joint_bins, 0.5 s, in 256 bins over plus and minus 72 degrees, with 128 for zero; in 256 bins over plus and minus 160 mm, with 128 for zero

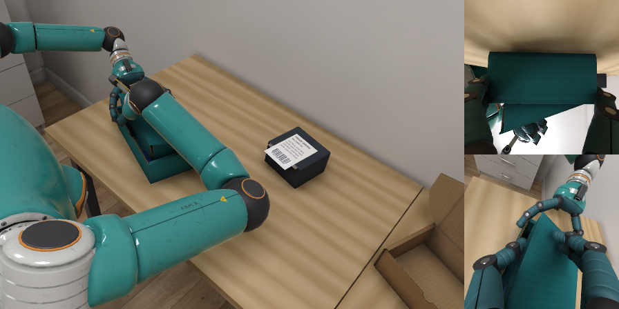R joints 91 23 -65 106 53 -56 78, 414 227 106, 19 72 -66, 86 21 47, 42, tips 0 -31 145, 12 24 145, -12 32 146. L joints 47 72 -33 80 -37 80 -10, 461 263 54, -12 -91 -41, 99 -15 3, 126, tips 0 84 139, 12 -82 141, -12 -83 140. Torso joints 418. Base. Camera 68 -528 768, 48 51 -71, 78 -62 8

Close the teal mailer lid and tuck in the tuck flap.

128 128 128 128 128 128 128 61 128 120 131 128 135 130 128 135 130 128 128 128 128 128 128 128 255 128 128 128 128 128 128 128 128 128 128 128 128 128
